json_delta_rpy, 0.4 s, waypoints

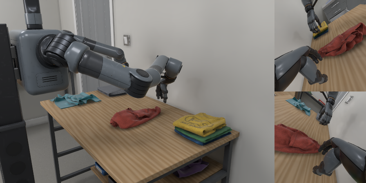R 638 -141 926, 0 -1 -100, 33 94 -1, 53, tips 17 12 124, 27 81 125, 6 82 125, -16 82 121. L 638 168 919, -1 -1 -100, -34 94 0, 51, tips 17 -13 124, 27 -80 124, 6 -80 124, -16 -80 121. Base. Camera -201 -1061 1335, 56 78 -29, 81 -59 -2

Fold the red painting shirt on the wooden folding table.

{"right": {"position": {"x": -0.6, "y": 133.8, "z": -54.7}, "rotation": {"roll": -2.3, "pitch": -6.7, "yaw": 8.8}, "grip": 0.58, "thumb": {"thumb_x": 0.1, "thumb_y": -2.3, "thumb_z": 0.0}, "index": {"index_x": -0.2, "index_y": 1.4, "index_z": 0.0}, "middle": {"middle_x": 0.0, "middle_y": 1.4, "middle_z": 0.0}, "ring": {"ring_x": 0.1, "ring_y": 1.4, "ring_z": 0.0}}, "left": {"position": {"x": -10.0, "y": 28.4, "z": -3.5}, "rotation": {"roll": 0.0, "pitch": -0.1, "yaw": -1.5}, "thumb": {"thumb_x": 0.0, "thumb_y": -0.1, "thumb_z": 0.0}, "index": {"index_x": -0.3, "index_y": -0.1, "index_z": 0.0}, "middle": {"middle_x": 0.0, "middle_y": -0.7, "middle_z": -0.5}, "ring": {"ring_x": 0.0, "ring_y": -0.4, "ring_z": 0.0}}}
